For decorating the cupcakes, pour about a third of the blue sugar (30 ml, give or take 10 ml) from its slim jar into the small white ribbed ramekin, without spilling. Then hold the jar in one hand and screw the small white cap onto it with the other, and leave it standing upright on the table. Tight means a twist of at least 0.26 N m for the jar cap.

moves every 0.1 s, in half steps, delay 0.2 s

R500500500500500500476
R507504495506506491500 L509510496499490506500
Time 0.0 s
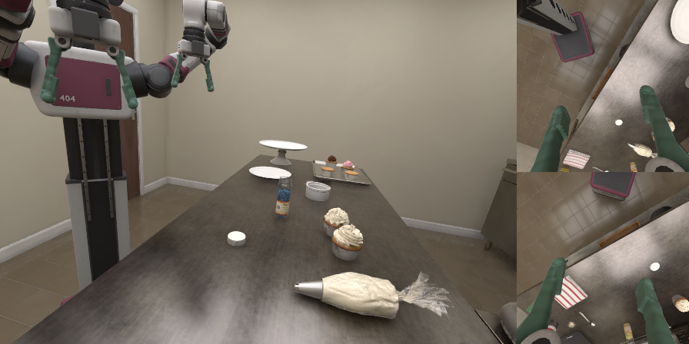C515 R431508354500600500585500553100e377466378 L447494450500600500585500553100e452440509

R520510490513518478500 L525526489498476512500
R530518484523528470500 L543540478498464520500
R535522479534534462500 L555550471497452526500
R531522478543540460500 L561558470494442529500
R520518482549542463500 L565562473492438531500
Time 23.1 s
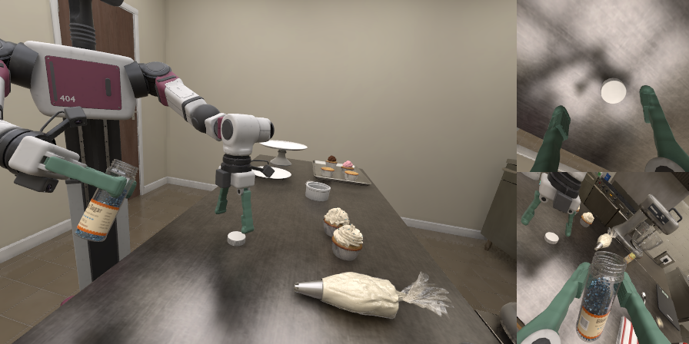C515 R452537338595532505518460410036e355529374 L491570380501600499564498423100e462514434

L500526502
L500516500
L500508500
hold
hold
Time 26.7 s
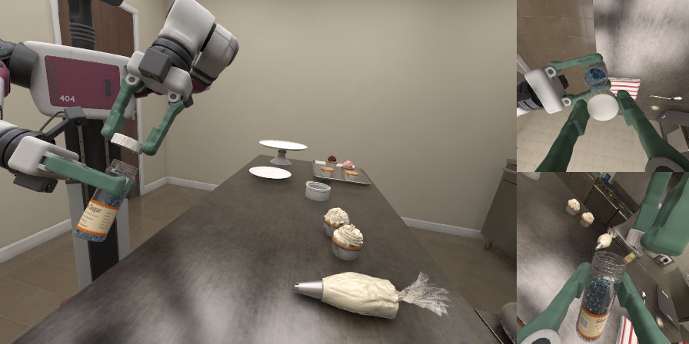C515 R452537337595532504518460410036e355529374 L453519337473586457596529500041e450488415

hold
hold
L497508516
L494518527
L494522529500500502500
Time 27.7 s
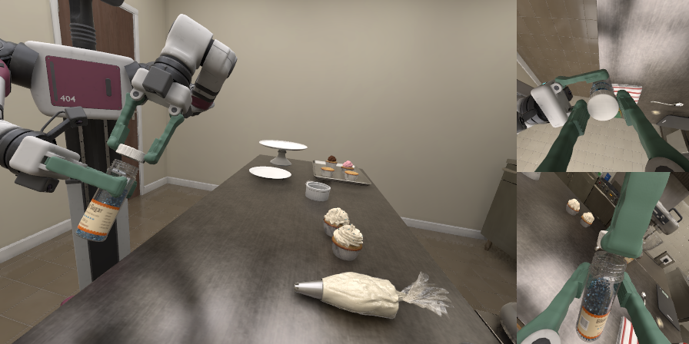C515 R452537338595532505518460410036e355529374 L452524343473586456596530500041e453501420

L498504498
L498506498
L496508497
L496506497
L497508495
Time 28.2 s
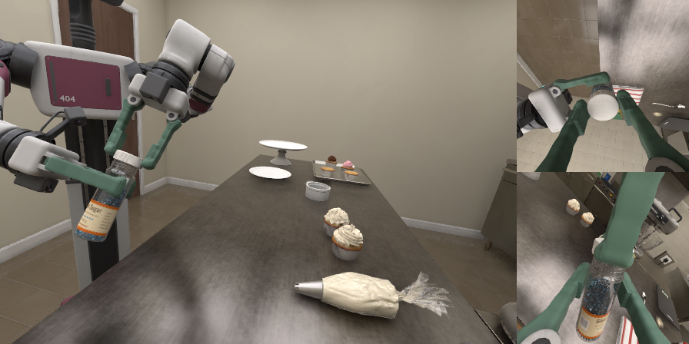C515 R452537338595532505518460410036e355529374 L451527342473586457595530500041e452503420

L497508495
hold
L500502500
hold
hold
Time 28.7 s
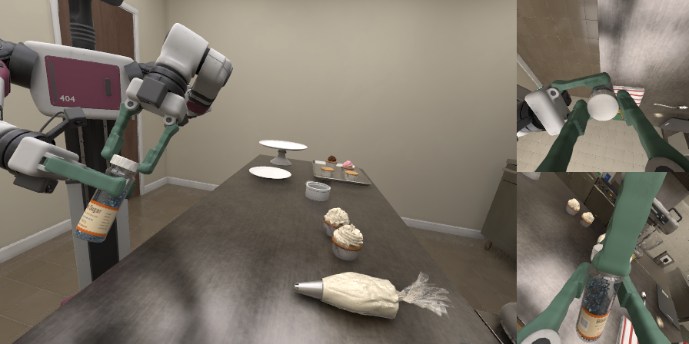C515 R452537337595532505518460410036e355529374 L450528341473586457595530500041e452503419

hold
hold
L498502500488536481500
L498502500475574462500
L500502500473586455500
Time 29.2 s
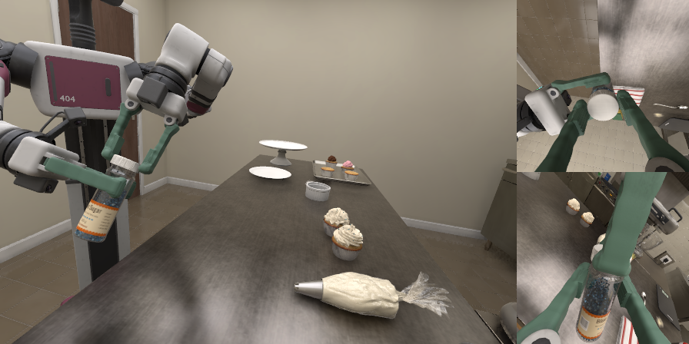C515 R452537337595532504518460410036e355529374 L450528341473586456596528495041e452503419

L500502500473586455500
L498502500473586455500
L498502500473588455500
L498502500474588456500
L498502500474588456500
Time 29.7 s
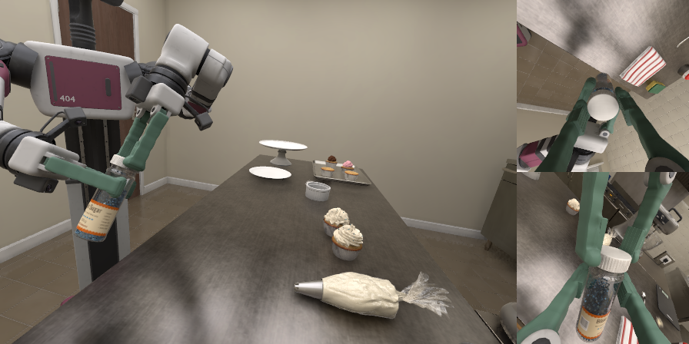C515 R452537338595532504518460410036e355529374 L450528341473586456563481425041e452504419

L498502500473588455500
L498502500473586455500
L498502502474586456500
L498502502474586456500
L498502502474588456500
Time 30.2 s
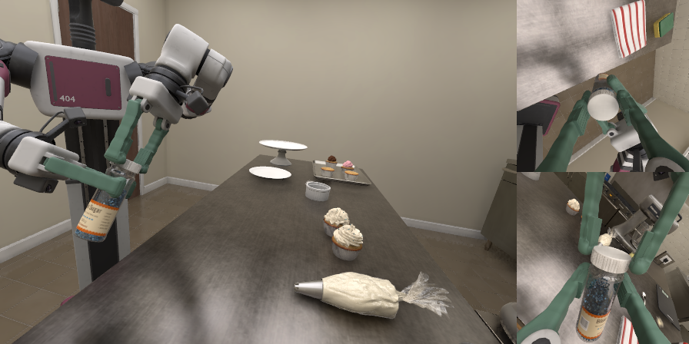C515 R452537338595532505518460410036e355529374 L450528341473586456475449417041e452504419

L498502502474588456500
L498502502474586456500
L498502502474586456500
L498502502474586456500
L498502502475586454500
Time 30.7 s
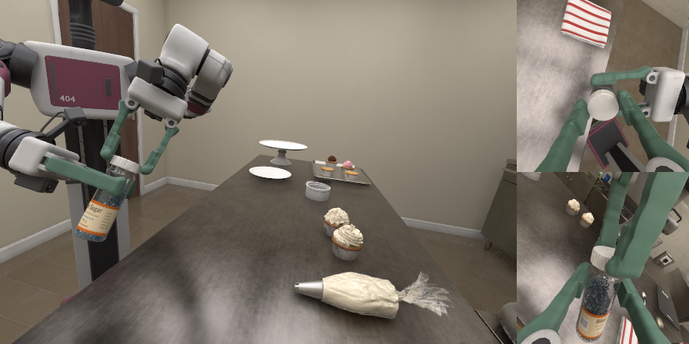C515 R452537338595531505518460410036e355529374 L450528341473585456410462481041e452503419

L498502502473588453500
L500502502473588455500
L500502502474586456500
L500502502474586456500
L500502502474586456500
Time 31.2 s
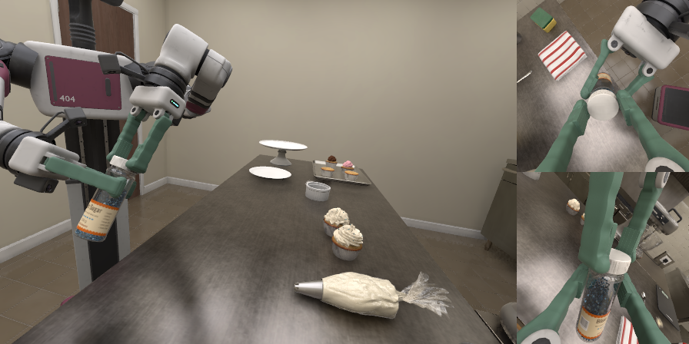C515 R452537338595532504518460410036e355529374 L450528341473586456422507562041e451503419

L500502502473586455500
L500502502473586455500
L500502502474586456500
L500502502474586456500
L500502500474586456500
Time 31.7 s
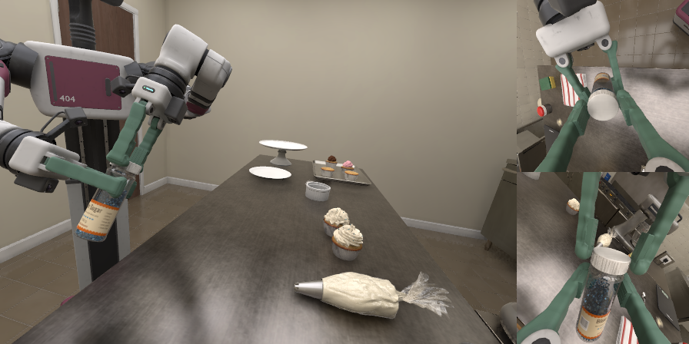C515 R452537338595532504518460410036e355529374 L450528341473586456502546589041e451504419

L500502500474586456500
L500502502476580460500
L500500502485548474500
L500500502496516491500
hold
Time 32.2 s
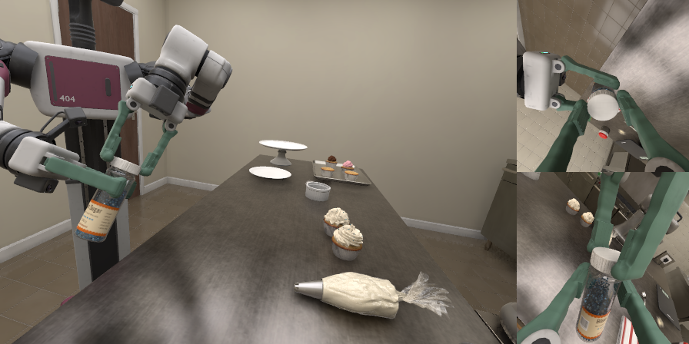C515 R452537337595532504518460410036e355529374 L450529341473586456576547545041e451504419

hold
L500502500500500500513
hold
hold
hold
hold
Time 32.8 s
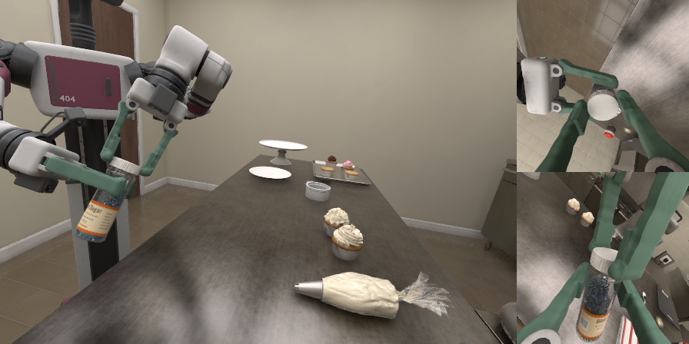C515 R452537337595532504518460410036e355529374 L450529341473586456578546542043e451504419

L498498500
L498498500502494502500
L498498500511466517500
L500498502522434533500
L500498502526420540500
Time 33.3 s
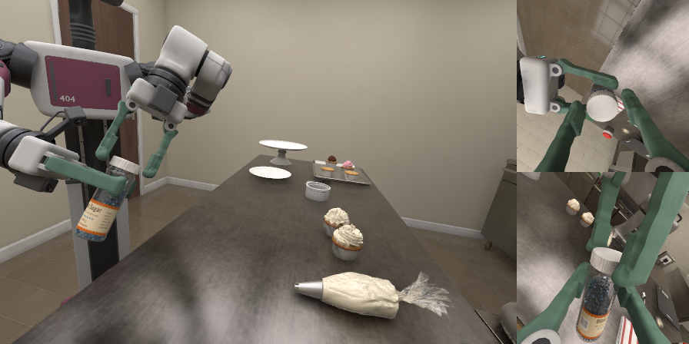C515 R452537337595532505518460410036e355529374 L450529341473586456574547547054e451504419

L500498500526418542500
L500500500524418542500
L500500500524418542500
L500500500526418542500
L500498500526418542500
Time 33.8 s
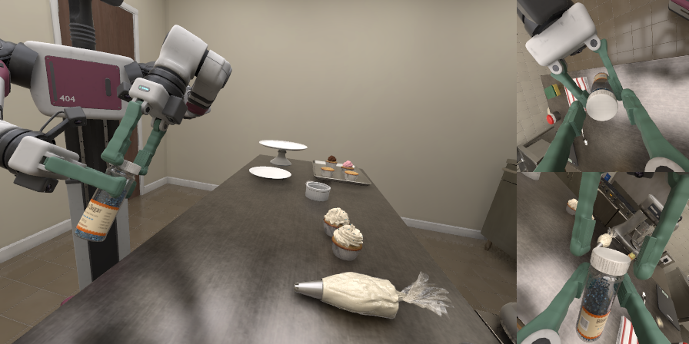C515 R452537337595532505518460410036e355529374 L450529341473586456500545589054e451504419

L498498500526418540500
L498500500526418540500
L500500500526418542500
L500498500526418542500
L500498500526418542500
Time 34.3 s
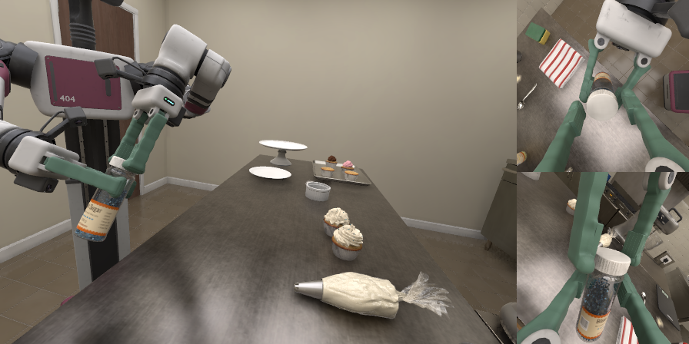C515 R452537338595532505518460410036e355529374 L450529341473586457423508563054e451503419

L500500502523424537500
L500500502514452523500
hold
hold
L500500500500500500500
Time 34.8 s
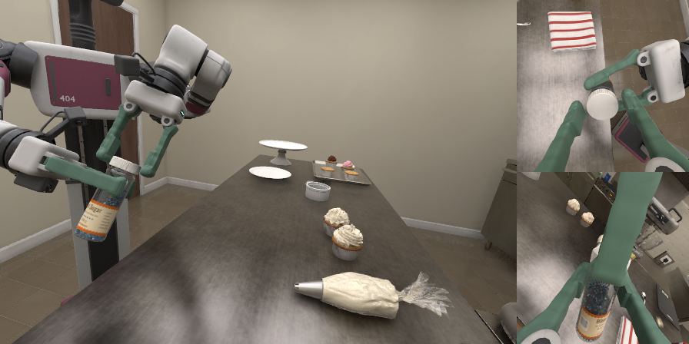C515 R452537338595532505518460410036e355529374 L450529341473586456404473506054e451504419

hold
L500500500500500500481
hold
hold
L500498502
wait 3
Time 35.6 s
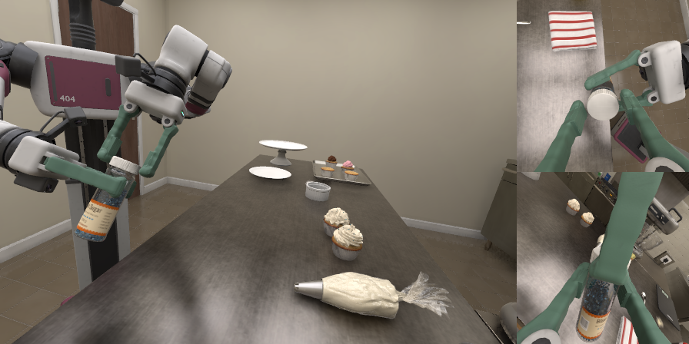C515 R452537338595532505518460410036e355529374 L450529341473586456404473506047e451503419

hold
L500500500498504498500
L498500500493526486500
L498500500486548477500
L498500502483556472500
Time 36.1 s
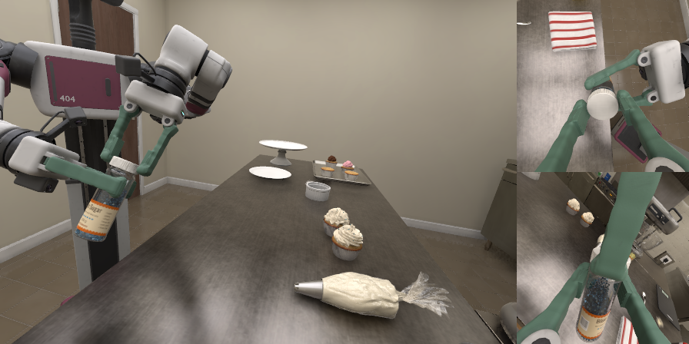C515 R452537337595532504518460410036e355529374 L450529341473586456404474507041e451504419

L498500502481556472500
L498500502481558472500
L500500500483556472500
L500500500488540479500
L498500502493526486500
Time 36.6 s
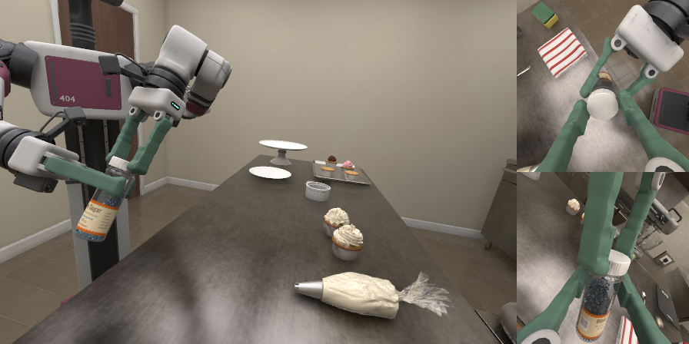C515 R452537338595532504518460410036e355529374 L450529341473586456417503556041e451504419

L498500502494520491500
L498500502496520491500
L500500502496520491500
L498500502494520491500
L498500502494518491500
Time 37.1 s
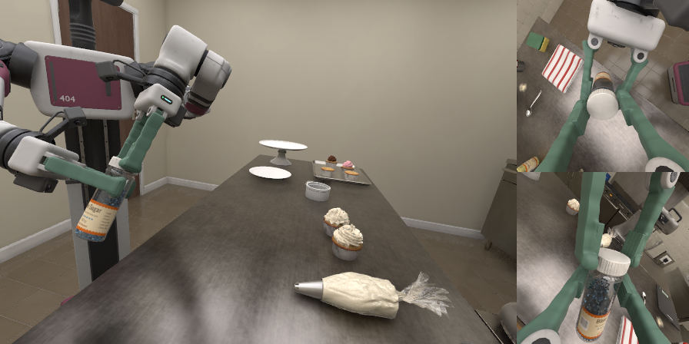C515 R452537338595532504518460410036e355529374 L450529341473586456438520576041e451504419

L498500502496518491500
L498500502496520491500
L498500502496520491500
L498500502496520491500
L500500502494522491500
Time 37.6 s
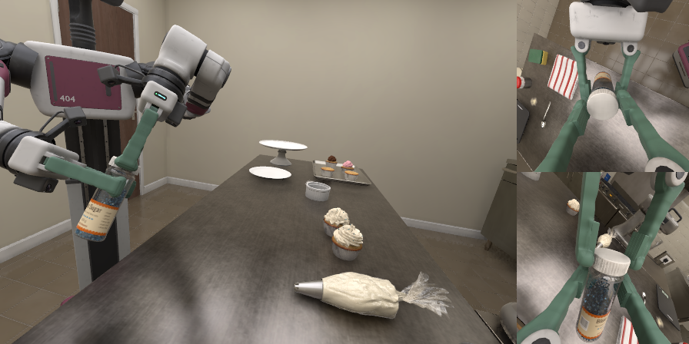C515 R452537338595532505518460410036e355529374 L450529341474586456455530584041e451504419

L500500502489536483500
L498500502485550474500
L498500502483556472500
L498502502483558472500
L498500502484558470500
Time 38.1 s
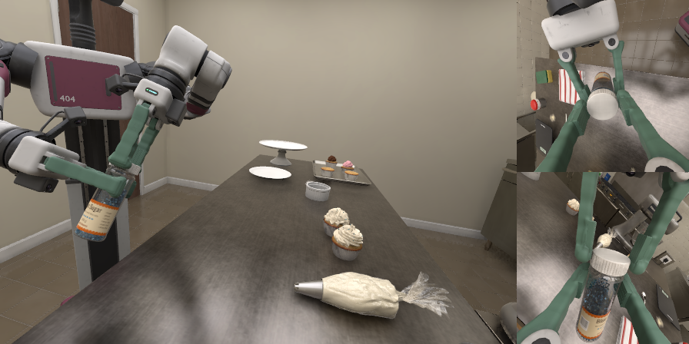C515 R452537338595532504518460410036e355529374 L450529341474586455488543590041e451504419

L500500502485556472500
R500500500500500500500 L500500500504486509500
L500500500510462519500
R498498500
hold
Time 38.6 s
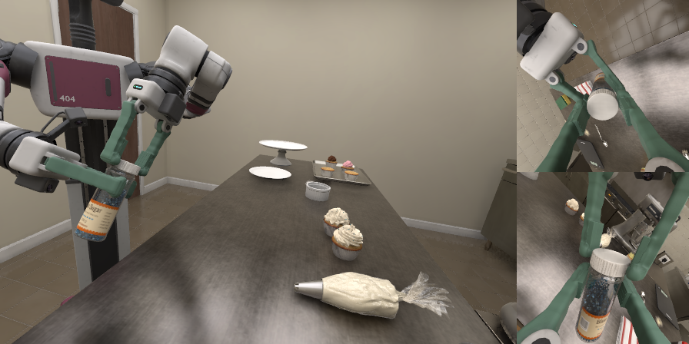C515 R452537338595531504517460410036e355530374 L450529341472585456524551583041e451504419

hold
hold
L502500500497510493500
L502500500492520488500
L502502502494518491500
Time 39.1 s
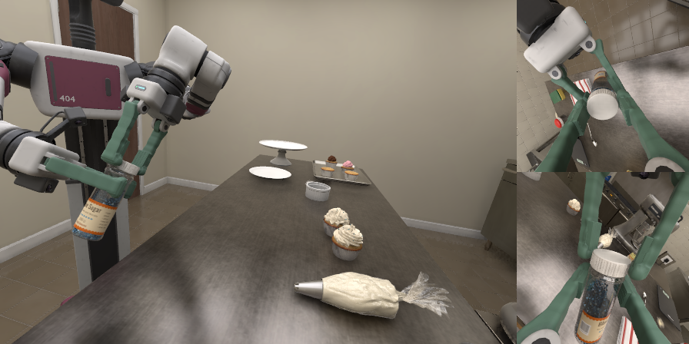C515 R452537338595532505518460410035e355529374 L449529341473585455519550585041e451504419

hold
hold
L502500500497512493500
L502502500494520489500
L502502502496514491500
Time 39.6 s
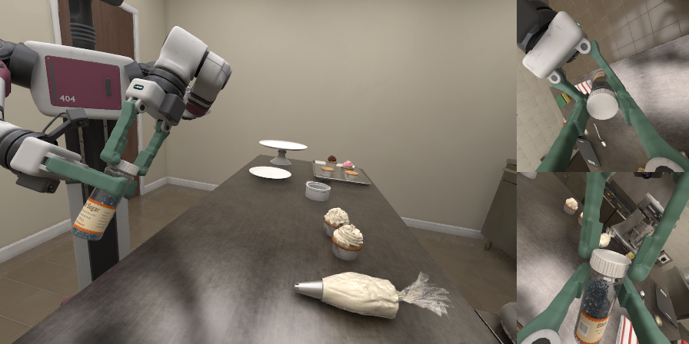C515 R452537337595531503516460410035e355530374 L450529341473585455529552580041e451504419

hold
hold
R498498500502498502540
R498498500502498502540
R498498500500498500540
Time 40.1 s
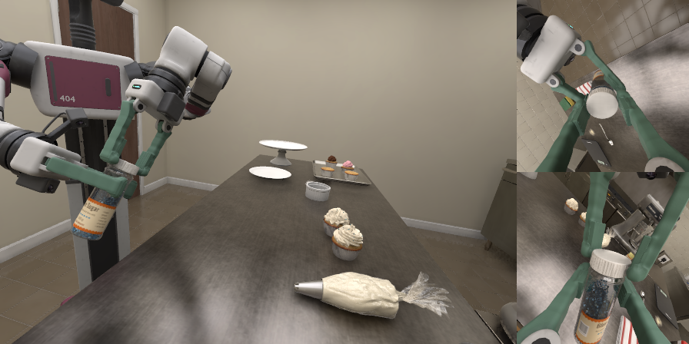C515 R452537338595531503516460410035e355530374 L450529340473585455538552576041e451504419

R498498500500498500540
R496498499502498500540 L500502502
R498500500502498500540
R500500502500498502538
hold
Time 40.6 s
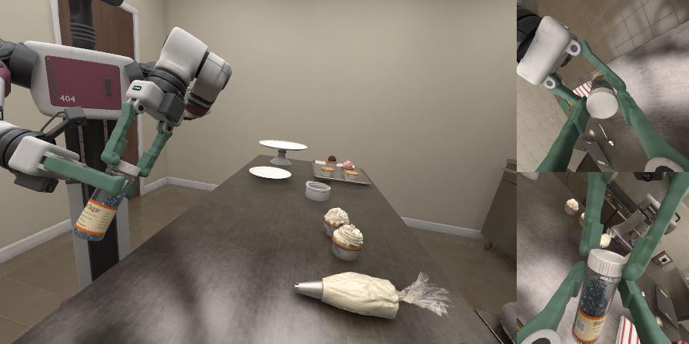C515 R452537337595531504517460410051e355530374 L450529341473585455539552576041e451504419

R500500500500500500500
hold
hold
hold
R496498501
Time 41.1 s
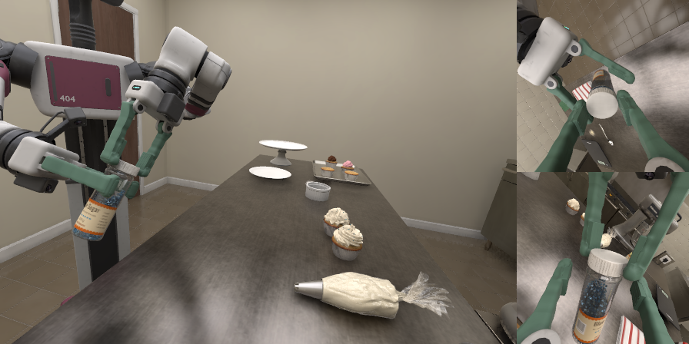C515 R452537337595532504517460410085e355529374 L450529341473585455539552576041e451504419

R475492501
R451484498
R434480494
R424478490 L500498502
R425480486 L510502510504498499500
R430484485 L524508521509496496500
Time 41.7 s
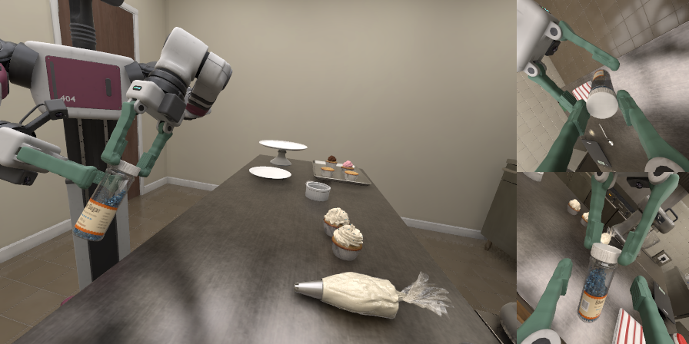C515 R442534337595532504517460410085e348534373 L450529341473585455539552576041e451504419

R442488486 L539514531513494495500
R455490489 L549518541516492493500
R477494495 L559522549520488490500
L564524554523486488500
R500500500 L564524556523486488500
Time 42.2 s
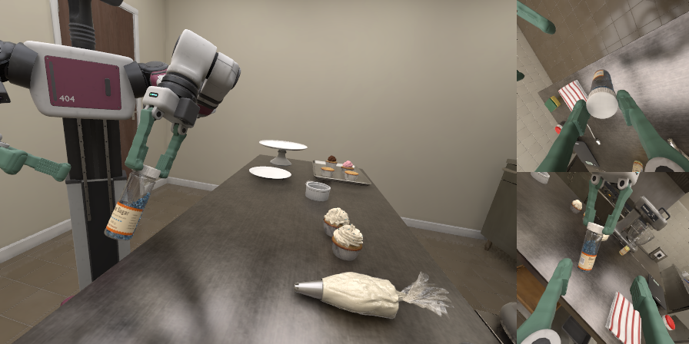C515 R425530333595532504517460410085e335536370 L458532347479590463538543582041e454504422

L563524558523486488500
L563522558523486488500
L561522560523488488500
L559524559521488488500
L554526554519486488500
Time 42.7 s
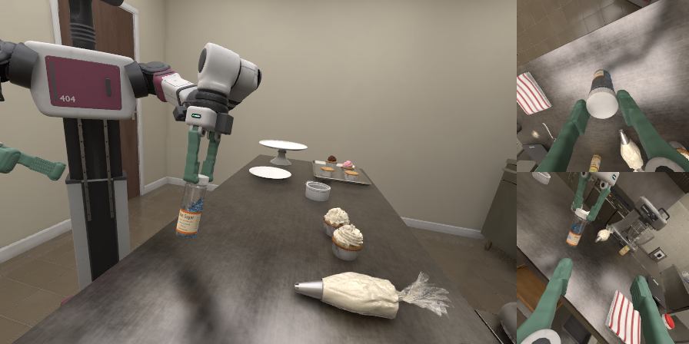C515 R424530333595532504517460410085e334536370 L476539363493598482529520594041e460504427

L541532539517488487500
L524538523515490489500
R500500500 L508534510508494493500
L500526502
L498514500
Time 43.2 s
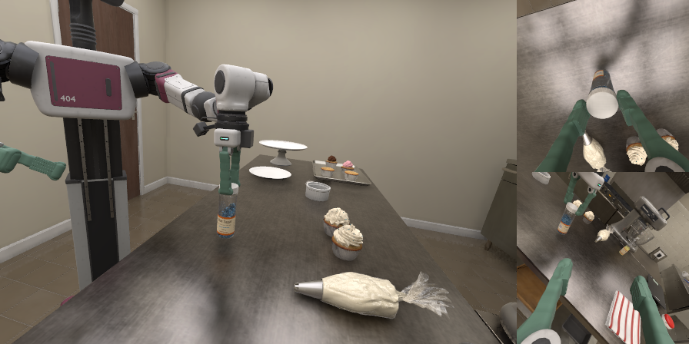C515 R424530333595532504517460410085e334536370 L489548376505600499519500598041e462506430

hold
hold
R500500500
hold
L500500500502500500526
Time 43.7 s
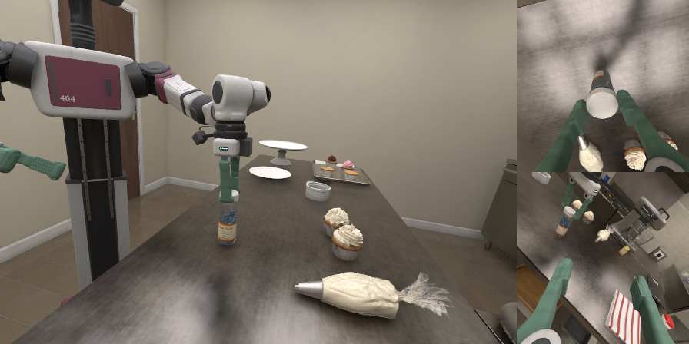C515 R424530333595532504517460410085e334536370 L489551376506600500518499598041e462508430

hold
hold
hold
hold
L500500500
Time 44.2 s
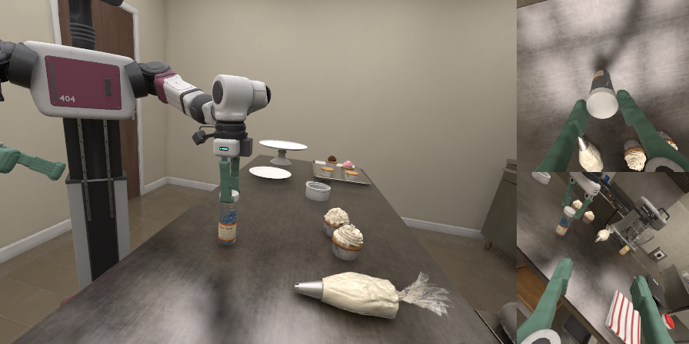C515 R424530333595532504517460410085e334536370 L489551376506600501518498598041e461507430

hold
hold
L500496500498500500500
L500478500
L500458500496500497500
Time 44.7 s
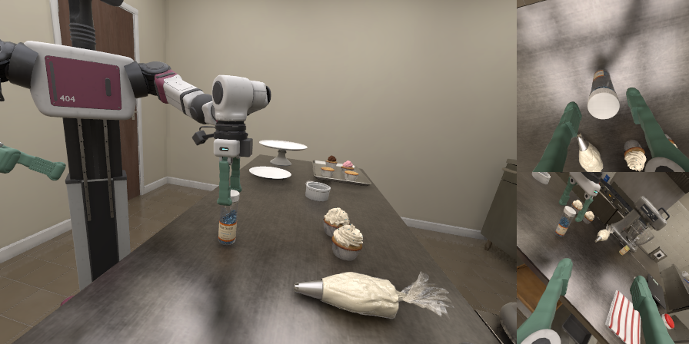C515 R424530333595532504517460410085e334536370 L489551376506600501518498598067e461507430

L500446500493500494500
L498444500491500494500
L500450500491500494500
L500462500493500494500
L500482498
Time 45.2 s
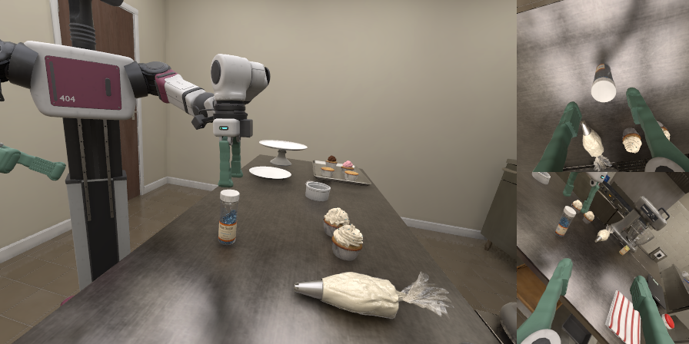C515 R424530333595532504517460410085e334536370 L489540375509599495518503598067e463506431

L500496498
L500500500
hold
hold
hold
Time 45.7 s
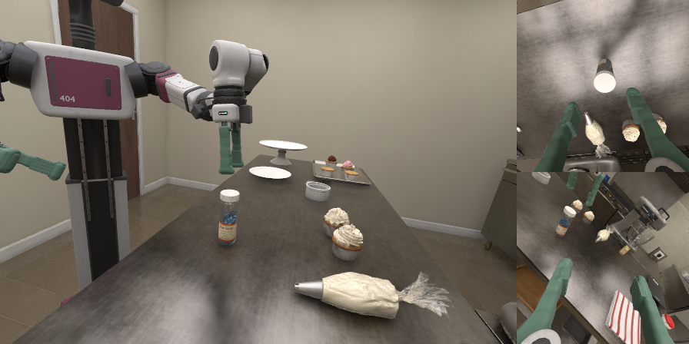C515 R424530333595532504517460410085e334536370 L489535375512599492518506598067e464505432

hold
hold
hold
hold
hold
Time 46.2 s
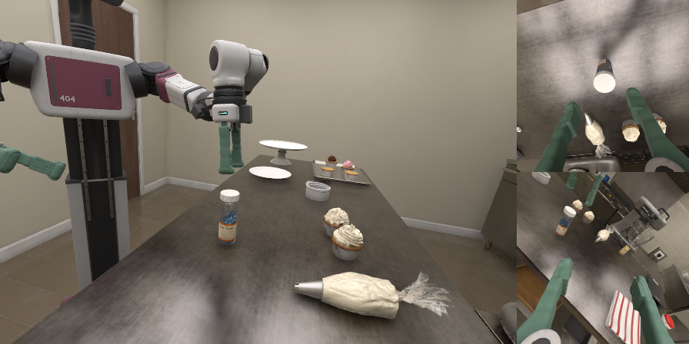C515 R424530333595532504517460410085e334536370 L489535375512599492518506598067e464505432

hold
hold
hold
hold
hold
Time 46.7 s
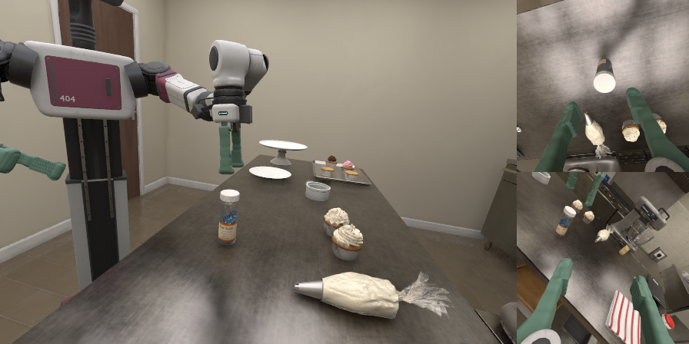C515 R424530333595532504517460410085e334536370 L489535375512599492518506598067e464505432

done
